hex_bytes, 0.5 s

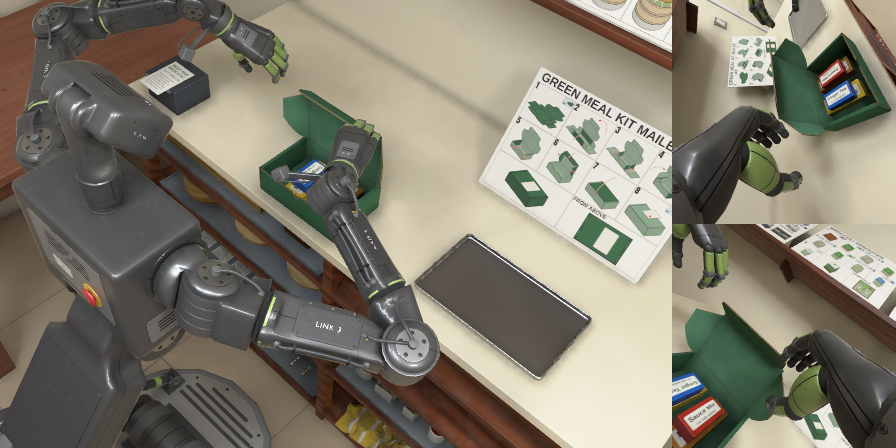R 76 990 1032, 19 79 59, 20 -62 76, 52, tips 15 13 125, 21 79 126, 4 80 125, -12 80 122, -27 83 109. L -116 984 1267, 16 91 38, -92 0 39, 51, tips 15 -14 124, 21 -80 125, 4 -80 125, -13 -80 122, -27 -82 109. Base. Camera 2084, 3 76 65, 100 -5 0

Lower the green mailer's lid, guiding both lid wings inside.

5DD80871DB2A928690769800800800800800800800800800800800800800800800800800800800800800778800800800800800800800800800800800800800800800800800800
